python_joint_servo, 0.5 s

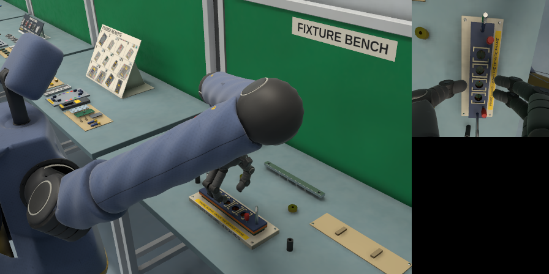R joints 133 41 -120 132 -71 25 -11, 558 -198 88, -3 -2 -100, -99 -13 3, 52, tips 0 -38 164, 15 36 165, -15 36 165. Torso joints 466. Base. Camera -38 -1177 927, 41 77 -49, 87 -50 -5
arm.servo_j([2.324, 0.713, -2.087, 2.301, -1.234, 0.441, -0.189])
arm.gripper.move(0.052)
arm.move_thumb(0.000, -0.038, 0.164)
arm.move_index(0.015, 0.036, 0.165)
arm.move_middle(-0.015, 0.036, 0.165)
torso.move(0.466)
base.move(0.000, 0.000, 0.000)

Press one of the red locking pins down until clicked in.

arm.servo_j([2.395, 0.766, -2.080, 2.307, -1.276, 0.500, -0.469])
arm.gripper.move(0.053)
arm.move_index(0.015, 0.037, 0.165)
arm.move_middle(-0.015, 0.037, 0.165)
